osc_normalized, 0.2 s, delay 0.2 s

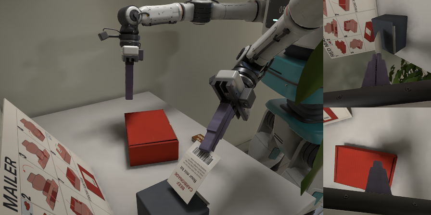R 641 -9 959, 7 21 -98, 13 -97 -20, 0. L 460 331 972, 57 61 -56, -53 -25 -81, 0. Base. Camera 586 718 1256, -7 -90 -43, -100 9 -2

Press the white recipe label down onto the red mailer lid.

[0.000, 0.000, 0.000, 0.000, 0.000, 0.000, 1.00, -0.045, -0.237, 0.113, -0.001, 0.000, -0.074, 1.00, 0.000, 0.000, 0.000]
